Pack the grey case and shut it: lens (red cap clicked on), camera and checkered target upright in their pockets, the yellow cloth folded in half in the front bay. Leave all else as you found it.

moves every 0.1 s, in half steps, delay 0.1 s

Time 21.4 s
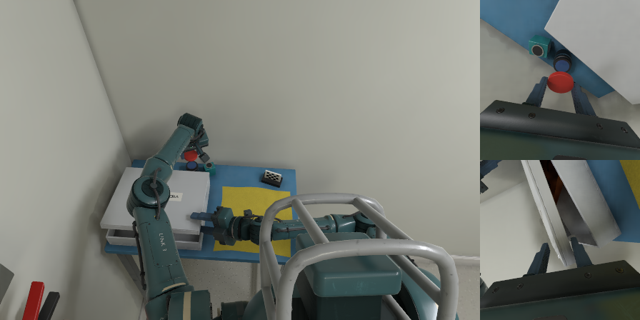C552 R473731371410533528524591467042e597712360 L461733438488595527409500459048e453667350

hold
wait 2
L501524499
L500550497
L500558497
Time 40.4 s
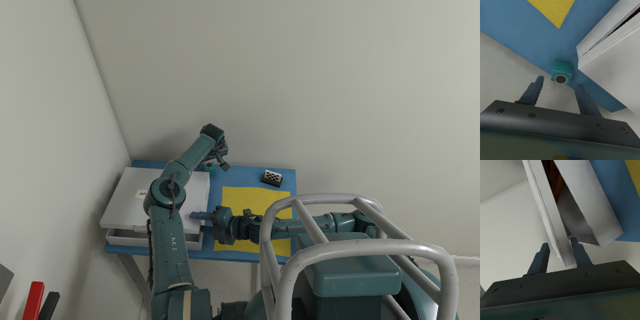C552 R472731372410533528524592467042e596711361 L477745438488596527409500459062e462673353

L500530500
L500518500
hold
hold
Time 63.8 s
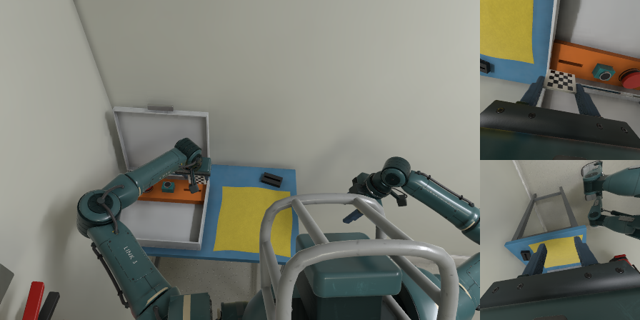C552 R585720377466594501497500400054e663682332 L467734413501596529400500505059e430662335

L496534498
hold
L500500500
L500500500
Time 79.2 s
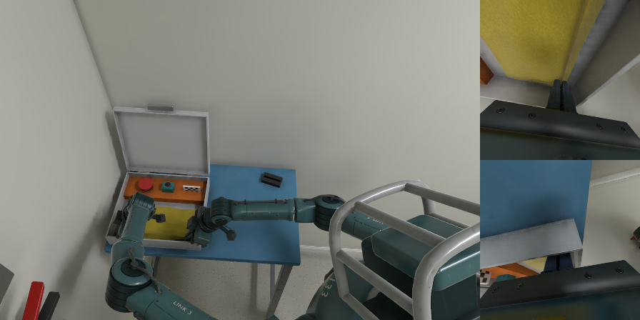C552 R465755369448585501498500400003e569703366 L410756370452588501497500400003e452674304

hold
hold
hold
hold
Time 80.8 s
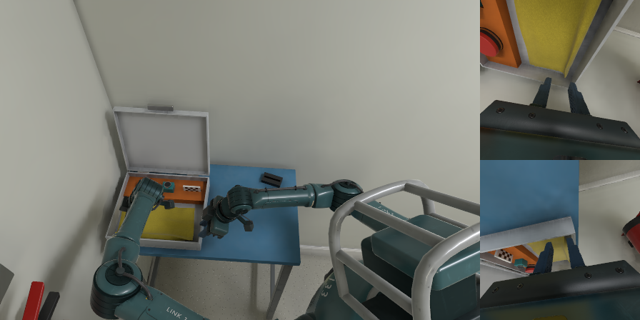C552 R480738369448585502497500400032e580701378 L421734373453588509496508400039e449663298

R585452507e570486542 L530408543533502492500
R587456507e575486538 L529408547534504490500
R587456507e575488532 L529408550534504490500
R587458507e574486528 L530410554533504492500
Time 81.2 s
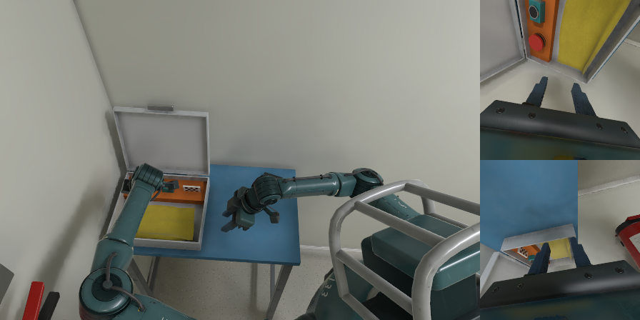C552 R498728371448585502497500400040e595698387 L427715382459586531495532405048e448656292

R585458507 L531412558531502493500
R576462507 L533418567531502493500
R562468506 L535426574531504493500e513484523
R535482503 L536436581529504493500e519484536
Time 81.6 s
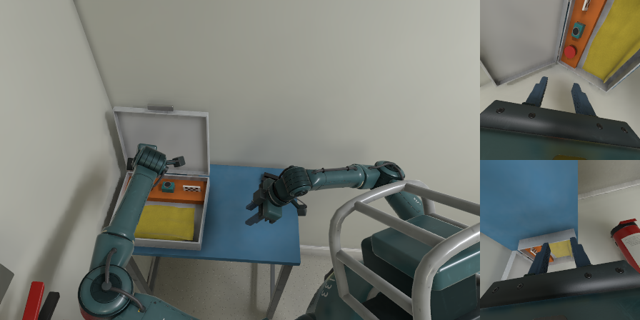C552 R516719372448586502497500400040e613695392 L435695397465577553496555417048e450652293

R511494501 L534442585527502494500
L534452591524502494500
L534460594523502495500
L536466597522502494500
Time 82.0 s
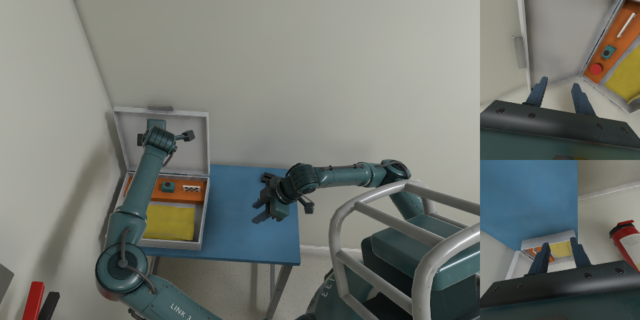C552 R518718372448586501497500400040e614695392 L442684416469568567498570428048e456651305

L535472595520502495500
L528478582516502497500
L522484563513502499500
L511490536
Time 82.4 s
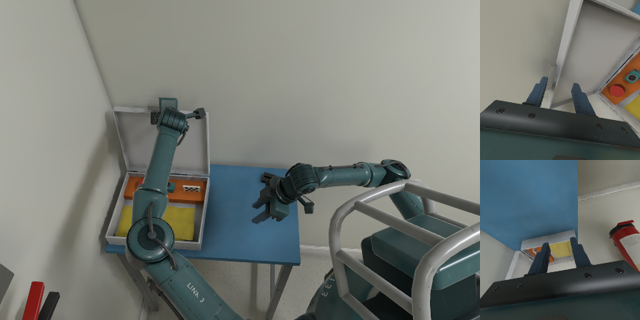C552 R518718372448586501497500400040e614694392 L448679434472560575499577437048e465653318

L502496511503500500500
R500500500
hold
L500500500
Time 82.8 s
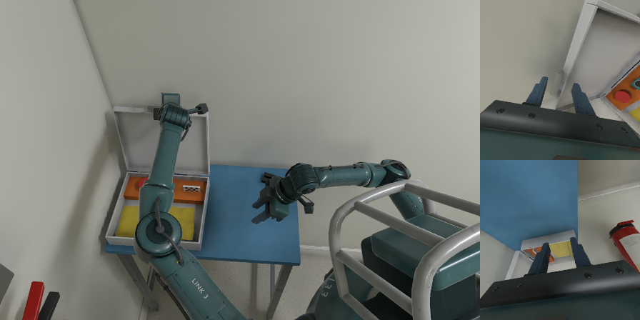C552 R518718372448586501497500400040e614694392 L448678435472559575499578438048e466653319

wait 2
L495514515500500500503
L488526532
L485532538500500500497
L487526528500500500487
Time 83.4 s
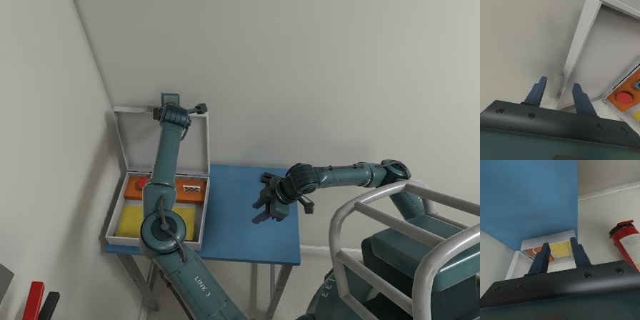C552 R518718372448586501497500400040e614695392 L447682439472560575499578438051e471657325

L492510488
L497496446499500501500
L495490411496500501500
L495494394493500498500
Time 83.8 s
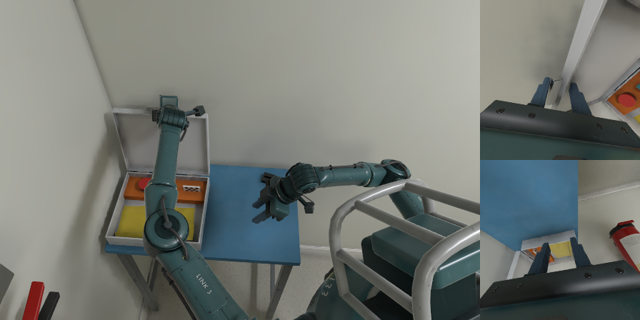C552 R518718372448586501497500400040e614695392 L446683437472560575498578438038e467656321

L496502388489500499500
L496510388486500499518e451478407
L497520389483500499500
L496530391482500500500
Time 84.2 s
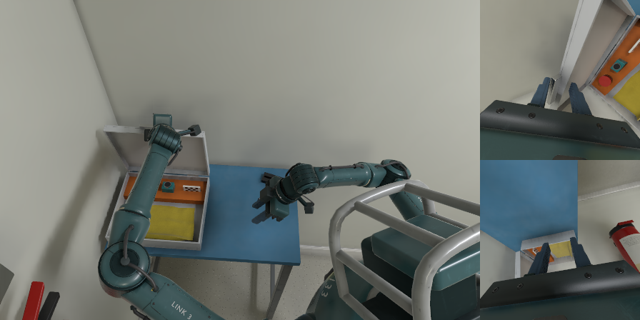C552 R518718372448586501497500400040e614695392 L445683415472564571498574433041e454651301

L497544395482498500500
L496558404482498500516
L497574413480500499500
L498582421482500500500
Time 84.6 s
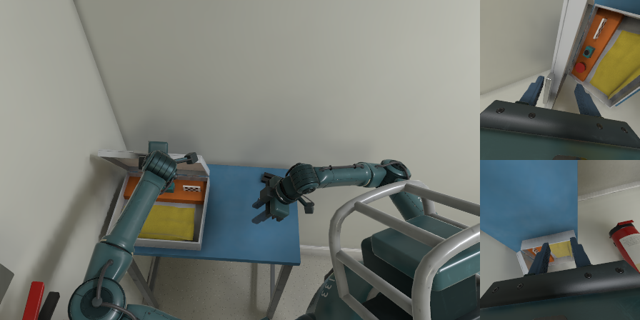C552 R518718372448586501497500400040e614695392 L444691393471572563498565424065e447652285

L499588428486500499500e485526454
L498590435492500500500e488528457
L497588440494500500500e489530456
L499588442e491536457
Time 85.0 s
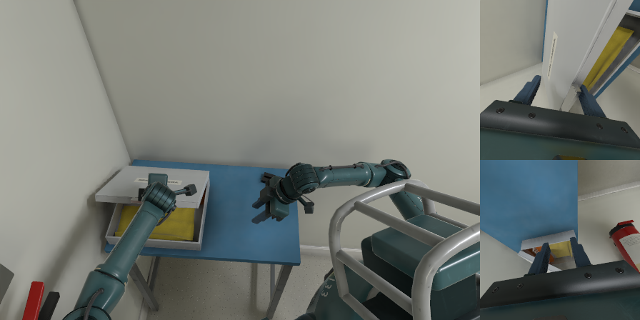C552 R518718372448586501497500400040e614695392 L444712376471578555498557418073e443659272

L500582452e493532466
L500574462e496526474
L500562476
L501554486
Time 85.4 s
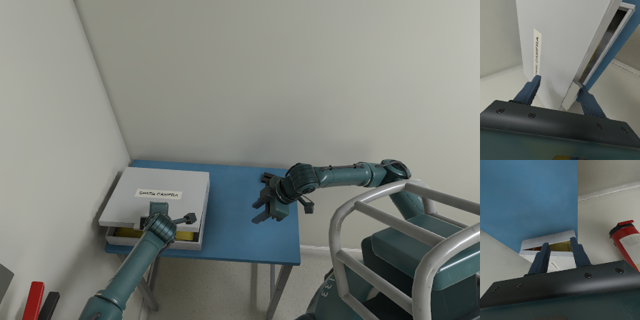C552 R518718372448586501497500400040e614694392 L444727367471579555498557418073e442664267

L500538494
L500526497
L499518499
L500514500
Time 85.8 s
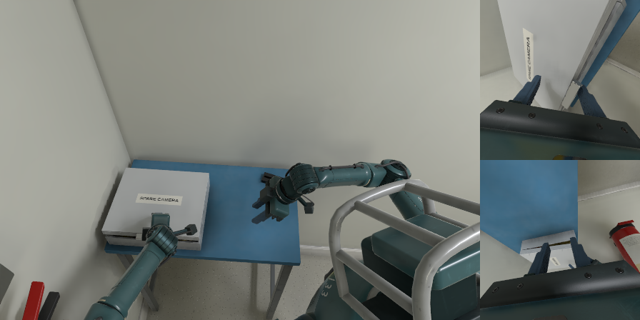C552 R518718372448586501497500400040e614694392 L444736365471579555498556417073e442668267

L500512500
L500508500
L501508501
L501508501
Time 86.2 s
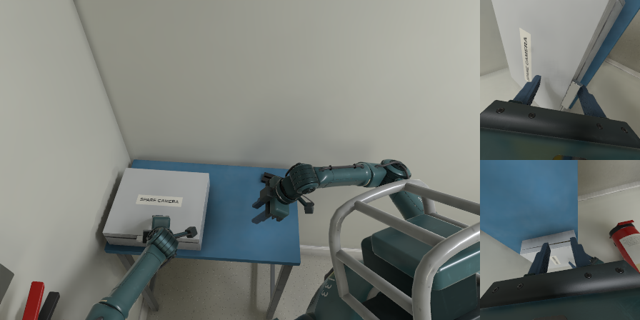C552 R518718372448586501497500400040e614694392 L444739365471579554498556417073e442669267

L501508501
L501506501
L501506501
L501508501
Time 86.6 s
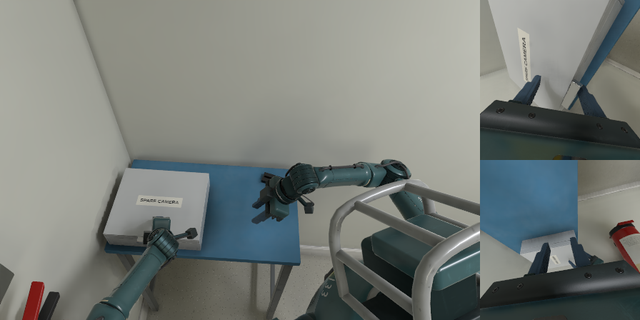C552 R518718372448586501497500400040e614694392 L444740365471579554498556417073e442669267

L499510501
L497510500
L499508499
L501508499
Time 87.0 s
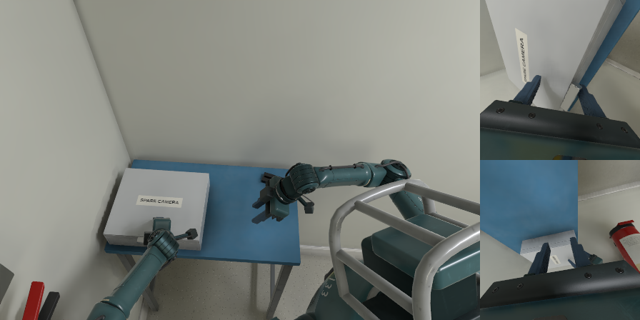C552 R518718372448586501497500400040e614694392 L444742365471579555498556417072e442670268

hold
hold
hold
L500496500500500500506
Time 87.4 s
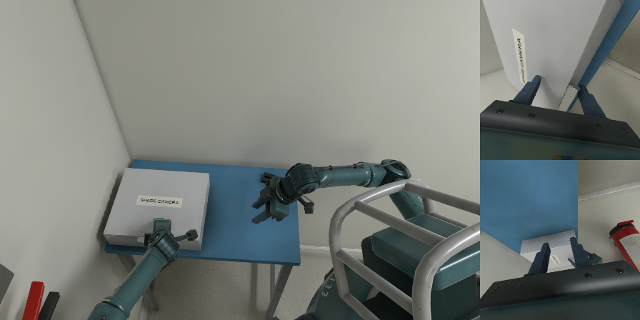C552 R518718372448586501497500400040e614694392 L444743365471579554498556417072e442670268

L501492501
L504486496
L508478488
L513460475
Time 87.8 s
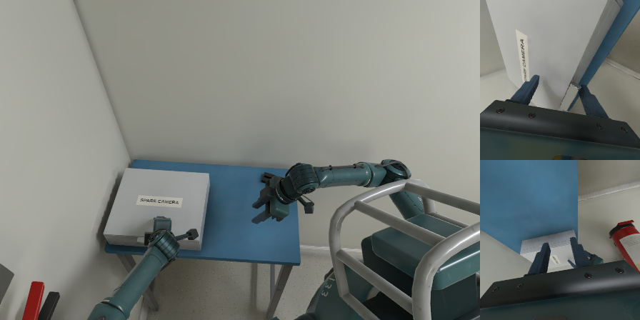C552 R518718372448586501497500400040e614694392 L445741364471579554498556417078e442670268

L518438473
L521422484e503474473
L518418502
L514428512
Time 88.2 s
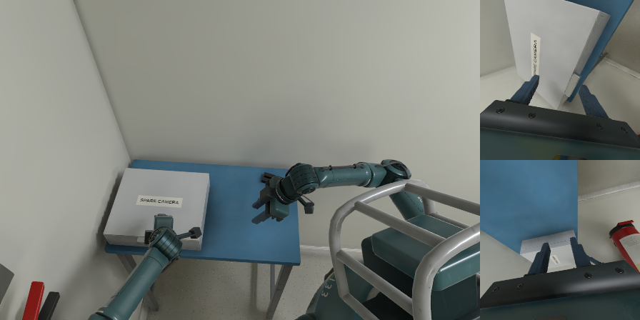C552 R518718372448586501497500400040e614694392 L448727360472579555498557418078e442667261

L511446512
L505470506
hold
hold
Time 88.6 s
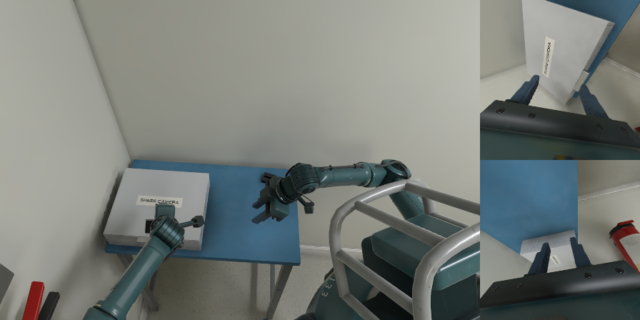C552 R518718372448586501497500400040e614694392 L450718362472579554498556417078e442663262

hold
hold
hold
hold
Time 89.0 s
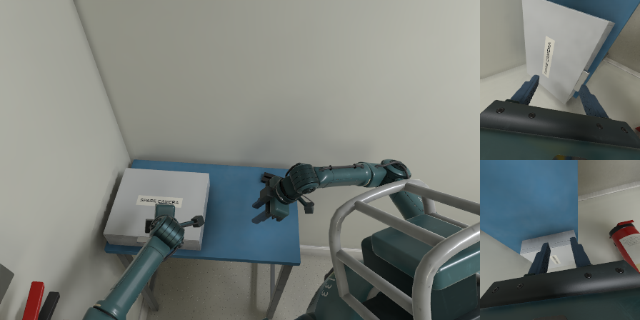C552 R518718372448586501497500400040e614694392 L450718362472579554498556417078e442663262

hold
hold
hold
hold
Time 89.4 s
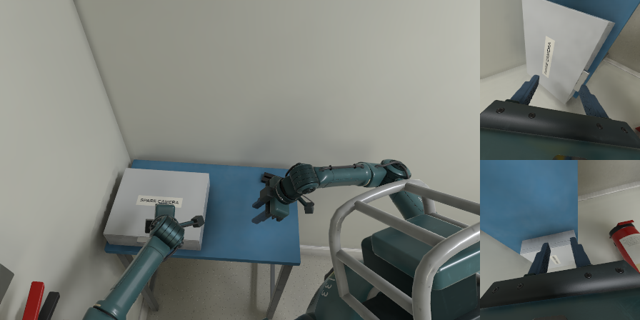C552 R518718372448586501497500400040e614694392 L450718362472579554498556417078e442663262

done
